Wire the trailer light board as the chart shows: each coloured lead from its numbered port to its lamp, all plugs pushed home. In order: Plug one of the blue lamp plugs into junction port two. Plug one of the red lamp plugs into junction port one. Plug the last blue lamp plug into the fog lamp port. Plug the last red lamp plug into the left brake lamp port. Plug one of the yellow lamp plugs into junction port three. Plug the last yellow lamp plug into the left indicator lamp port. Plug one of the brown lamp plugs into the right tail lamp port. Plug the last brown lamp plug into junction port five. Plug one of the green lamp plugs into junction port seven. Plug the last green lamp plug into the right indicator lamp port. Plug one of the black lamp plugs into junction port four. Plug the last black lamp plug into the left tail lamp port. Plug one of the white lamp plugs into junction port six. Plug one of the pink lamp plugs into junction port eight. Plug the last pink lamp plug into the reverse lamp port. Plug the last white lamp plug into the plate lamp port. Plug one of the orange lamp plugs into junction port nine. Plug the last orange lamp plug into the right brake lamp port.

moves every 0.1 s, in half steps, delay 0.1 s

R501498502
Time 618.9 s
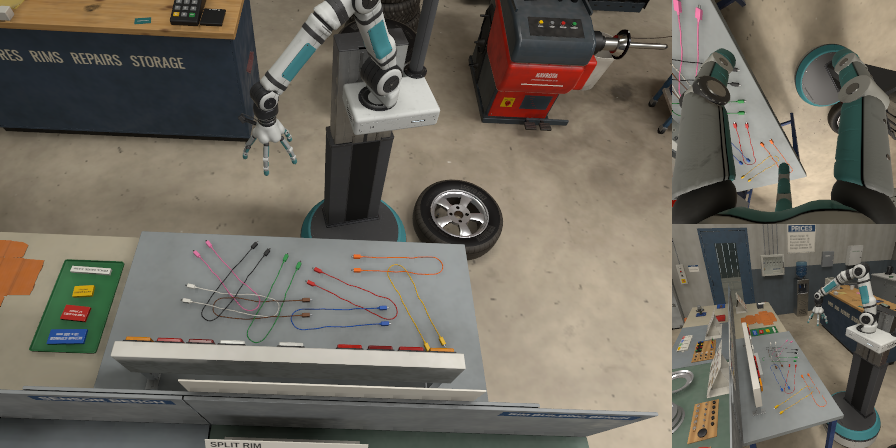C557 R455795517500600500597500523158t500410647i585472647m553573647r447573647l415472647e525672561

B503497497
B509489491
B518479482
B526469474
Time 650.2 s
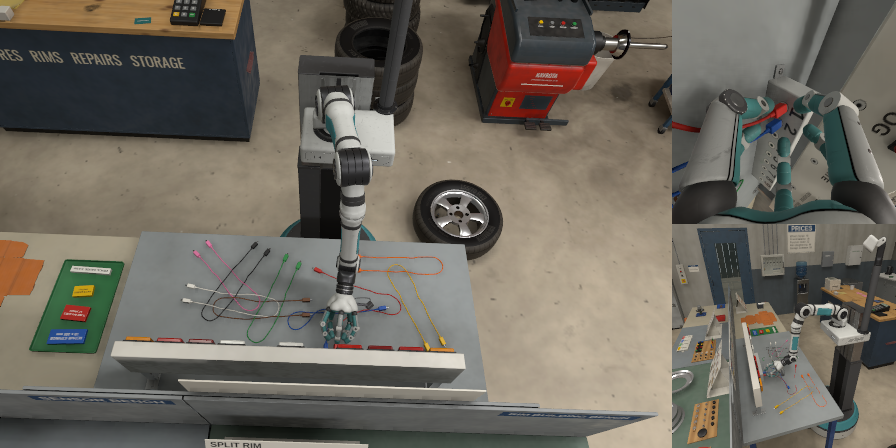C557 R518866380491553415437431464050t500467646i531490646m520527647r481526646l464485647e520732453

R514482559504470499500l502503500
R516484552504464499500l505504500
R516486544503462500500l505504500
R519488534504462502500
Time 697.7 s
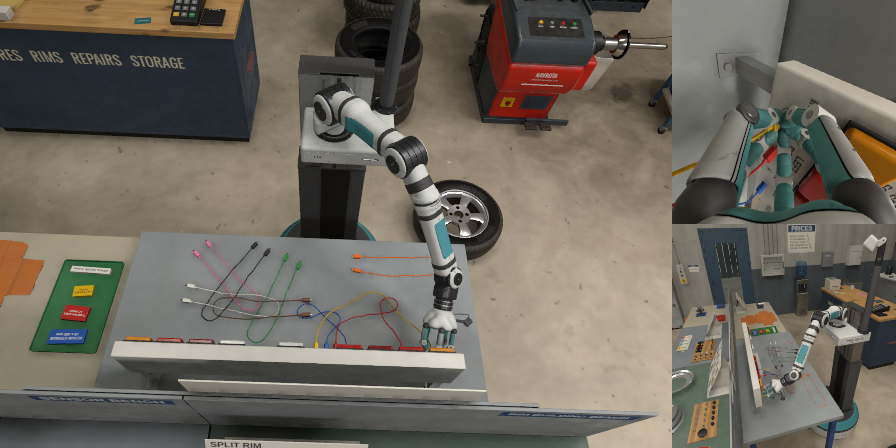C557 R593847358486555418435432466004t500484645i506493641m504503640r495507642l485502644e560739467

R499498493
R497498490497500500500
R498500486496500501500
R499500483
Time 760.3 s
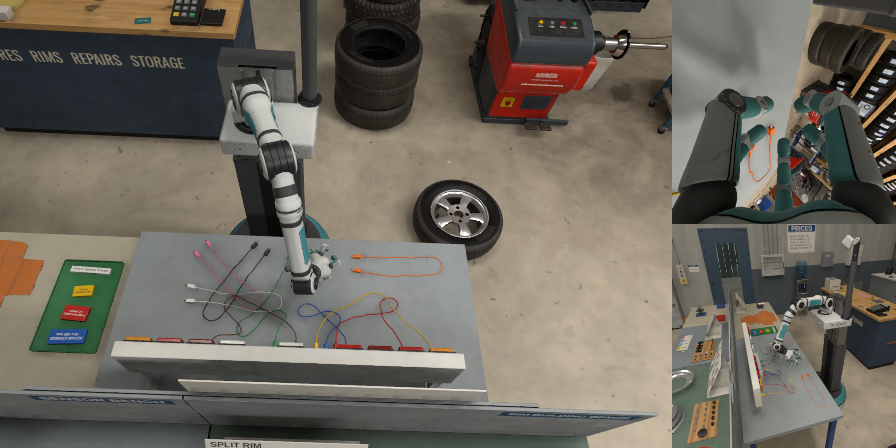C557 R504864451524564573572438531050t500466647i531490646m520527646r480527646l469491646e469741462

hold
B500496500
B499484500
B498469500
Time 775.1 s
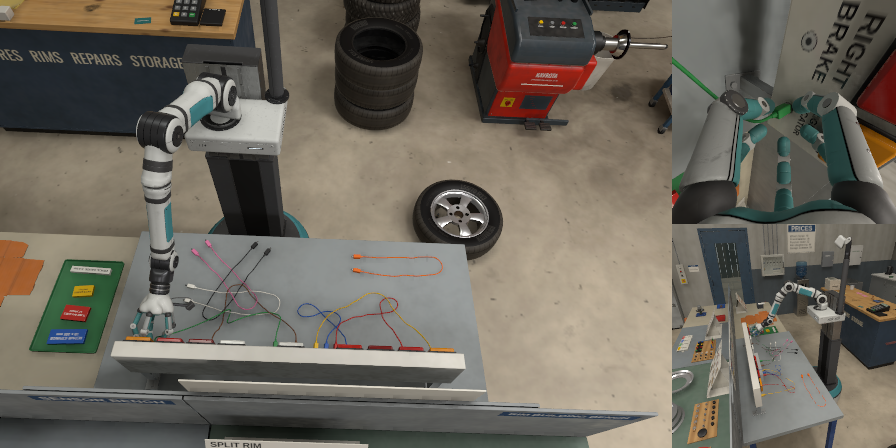C557 R374843365490556417436433462052t500468647i530490647m521531647r481526646l469490647e391720467

R510476555503474500500t500499500m509510501
R515482566503468500500m498496500
R521486567503464500500m492489499
R525490566502462499500m491488499
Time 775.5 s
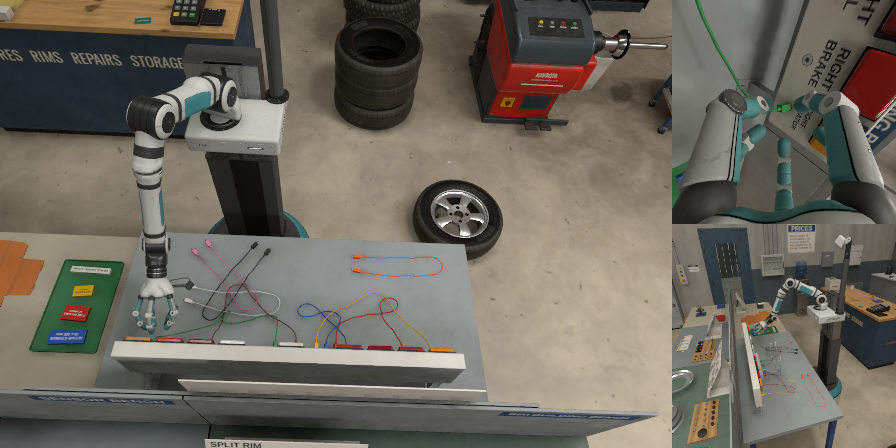C557 R378839378509557418447433448057t500467647i531490646m526535648r481527647l469490646e386712473

R525494563502462499500m494492499
R525496560502462499500
R527500556503462500500m498498499
R527502553501462502500
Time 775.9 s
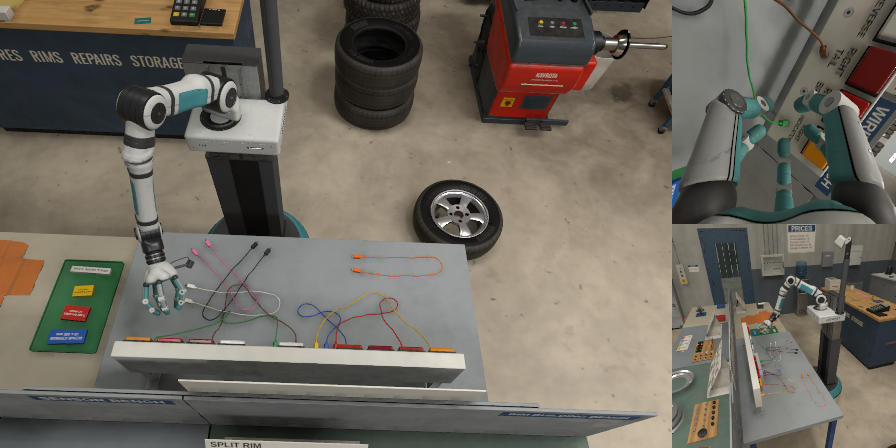C557 R384839391531558425464434434051t500467647i531490646m520528647r481527647l469490646e380709477

R529502552500460500500
R529506552502460499500
R529508549503462500500
R530508548503462500500
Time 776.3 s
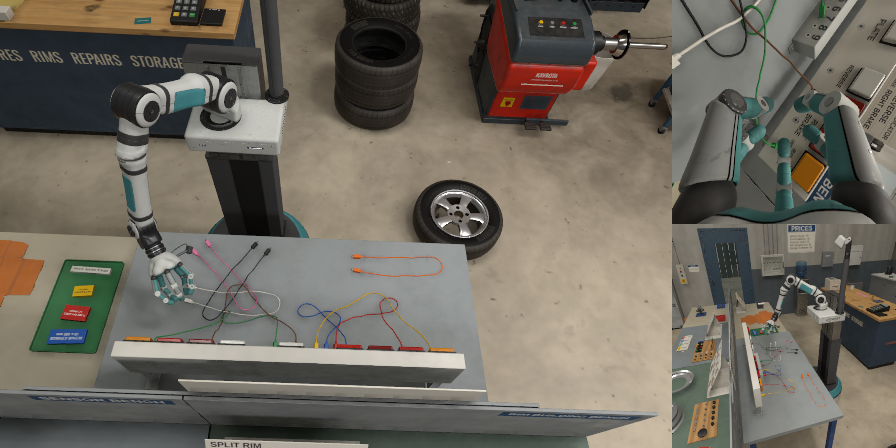C557 R391840402550559437484435426050t500467647i531490646m519527646r481527647l469490646e377710478

R529508546500462500500
R529510546500462500500
R531510545501462502500
R531512542501462502500
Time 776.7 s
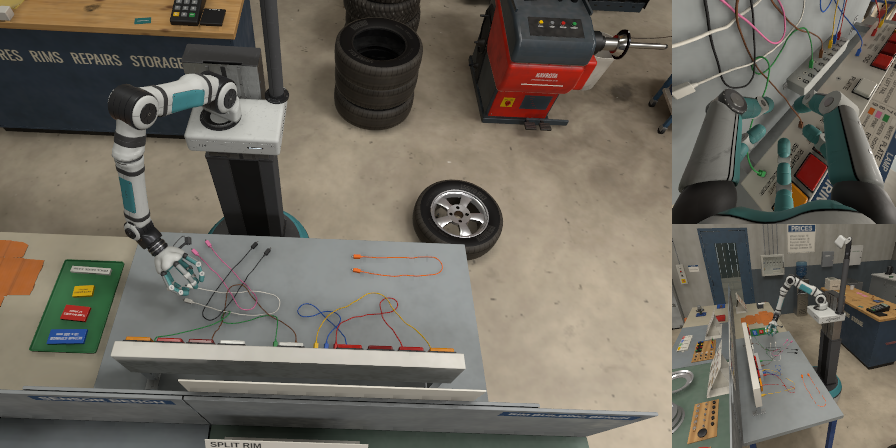C557 R398843413566560454506435424050t500467647i531490646m519527646r481527647l469490646e375712478

R532512541500464500500
R534512542500464500500
R532512544501462502500
R531512542501462502500
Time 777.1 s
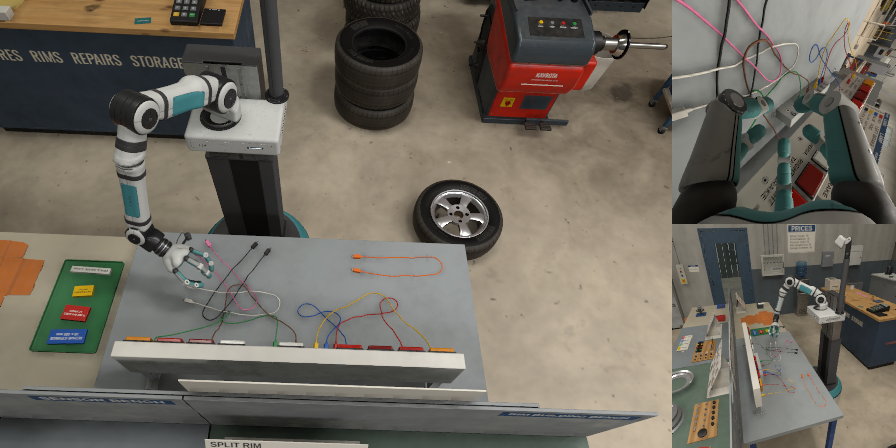C557 R405846422575561475528435429050t500467647i531490646m519527646r481527647l469490646e376715476

R531512539500464500500
R532514541501464502500
R534514542501462502500
R532512541500462500500
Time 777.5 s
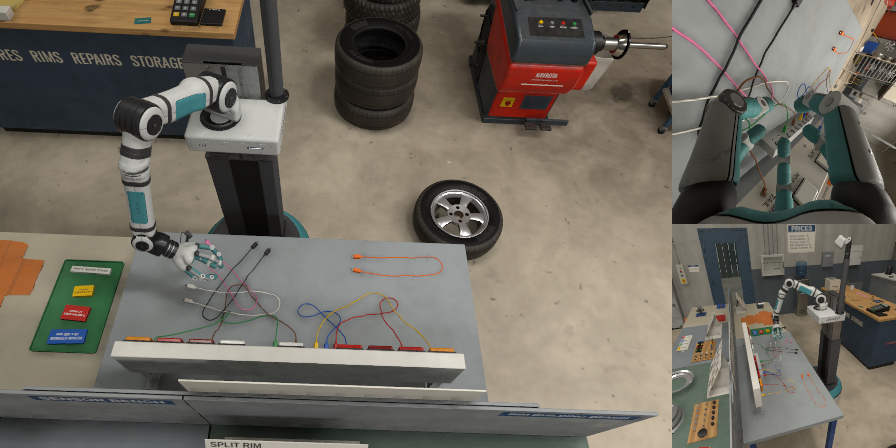C557 R413849432579561497547436439050t500467647i531490646m519527646r481527647l469490646e379718472

R532512541500464500500
R532514541500464503500
R531514539500464503500
R532514541500462500500
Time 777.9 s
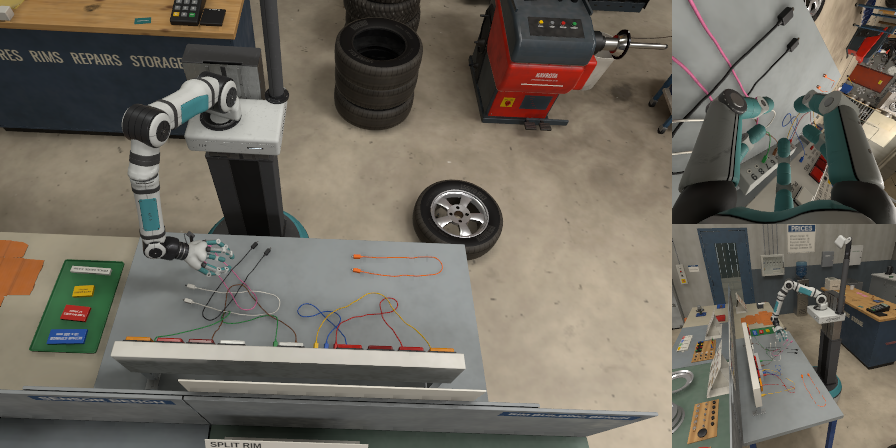C557 R420853441576562519563437455050t500467647i531490646m519527646r481527647l469490646e385720469

R532514541500462500500
R532514541498464501500
R532514541498464501500
R532516541500464503500
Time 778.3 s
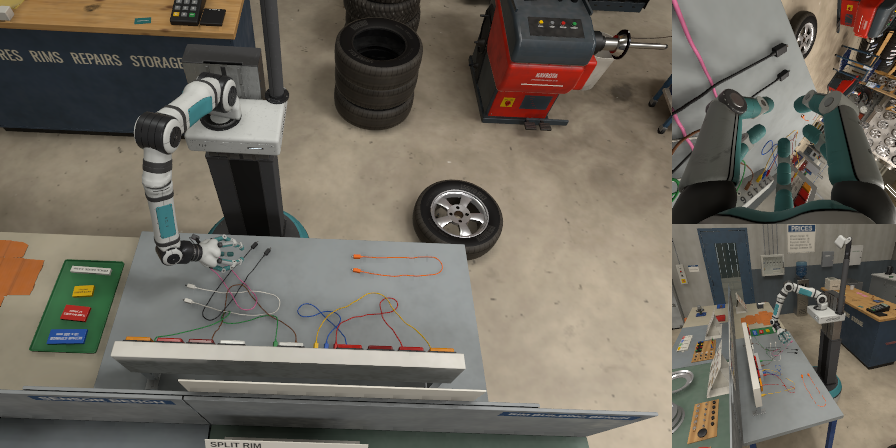C557 R427856450567563539573437475050t500467647i531490646m519527646r481527647l469490646e393723466

R531516539500464503500
R531516539500464500500
R530516538500464500500
R527516535498466501500
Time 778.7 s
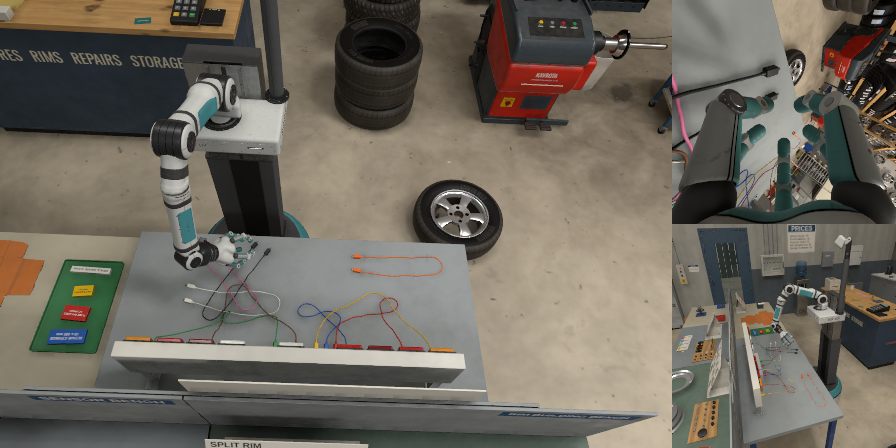C557 R433860459553563556578438496050t500467647i531490646m519527646r481527647l469490646e403726463

R523514533498470501500
R517512525500476500500
R512512516500482500500
hold
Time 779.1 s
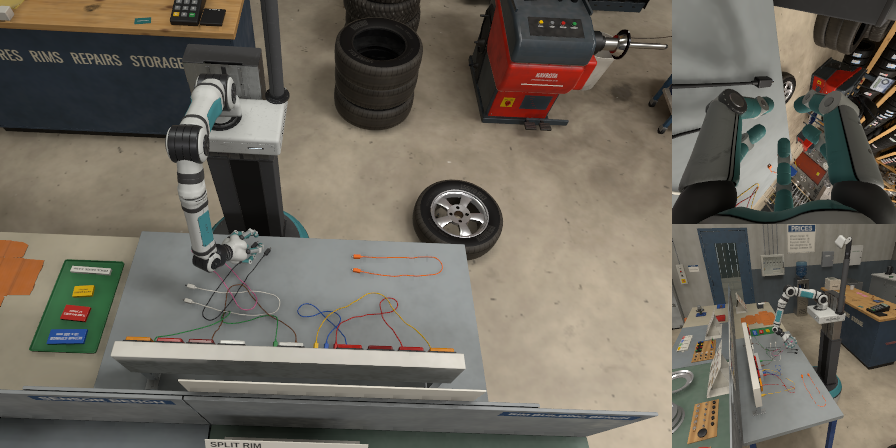C557 R437864465542564565578438512050t500467647i531490646m519527646r481527647l469490646e411729462

hold
R497498503
hold
R498500504
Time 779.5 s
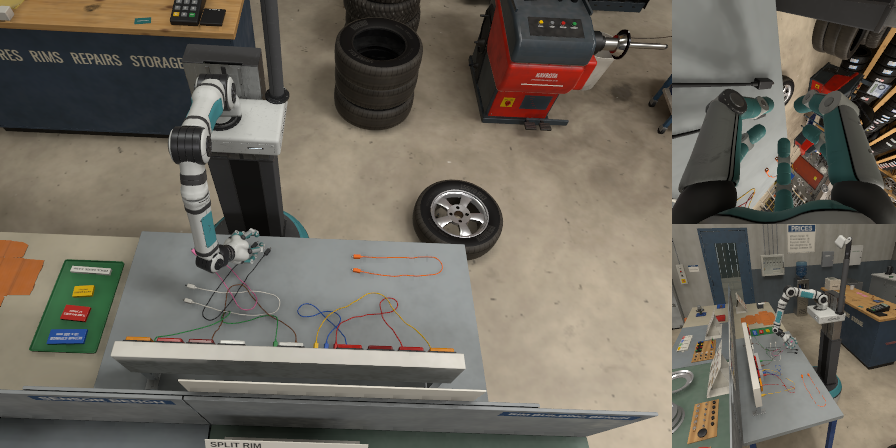C557 R437864465541564565577438512050t500467647i531490646m519527646r481527647l469490646e411729462

R497504515
R495512528
R493524535
R493534538
